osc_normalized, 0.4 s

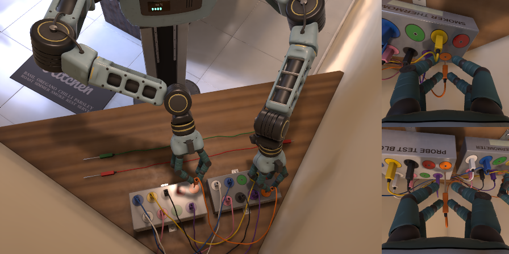R 634 -40 160, 69 7 -72, -9 100 0, 21, tips 19 -19 131, 19 19 131, -19 11 129, -19 -11 129. L 685 179 98, 46 7 -88, -18 98 -2, 22, tips 19 19 131, 19 -19 131, -19 -12 130, -19 11 129. Base. Camera 819 -126 906, -40 13 -91, 22 98 5

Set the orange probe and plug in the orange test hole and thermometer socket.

[-0.006, 0.006, -0.102, 0.000, 0.000, 0.000, 0.61, 0.000, 0.000, 0.000, 0.000, 0.000, 0.000, 0.000, 0.000, 0.000, 0.000, 0.000, 0.000, -0.004, -0.002, -0.072, 0.002, -0.011, 0.001, 0.61, 0.000, 0.000, 0.000, 0.000, 0.000, 0.000, 0.000, 0.000, 0.000, 0.000, 0.000, 0.000, 0.000, 0.000, 0.000]
